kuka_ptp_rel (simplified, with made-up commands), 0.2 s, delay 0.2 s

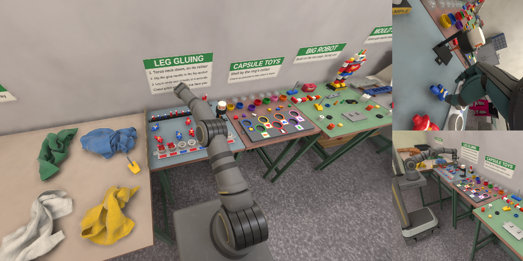R joints 0 63 14 39 136 -102 -79, 567 -53 867, -25 4 -97, -14 -99 0, 21, tips 13 16 105, 13 63 105, 5 36 62. Torso joints 471. Base. Head -15 48. Camera 17 138 1442, 64 -17 -74, -26 -97 0

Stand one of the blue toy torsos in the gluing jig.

PTP_REL {A1 -0.01, A2 0.04, A3 0.00, A4 -0.07, A5 -0.01, A6 -0.03, A7 -0.02}
GRIP(21.3)
